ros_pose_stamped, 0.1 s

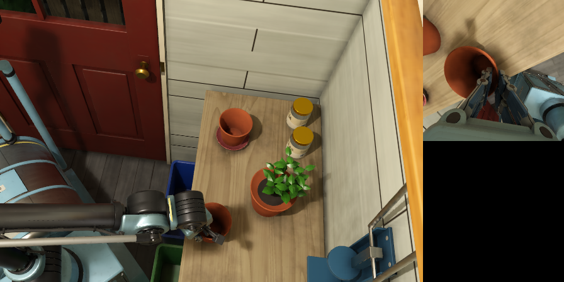R 477 430 92, 1 16 -99, 0 -99 -16, 13. Camera 727 175 1274, -34 35 -87, 62 78 7
pose: {position: {x: 0.4771, y: 0.4296, z: 0.0917}, orientation: {x: -0.997, y: -0.001, z: -0.004, w: 0.081}}
gripper: {position: 0.0135}

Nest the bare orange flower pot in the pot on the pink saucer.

pose: {position: {x: 0.4774, y: 0.4295, z: 0.1155}, orientation: {x: -0.997, y: -0.001, z: -0.004, w: 0.082}}
gripper: {position: 0.0000}
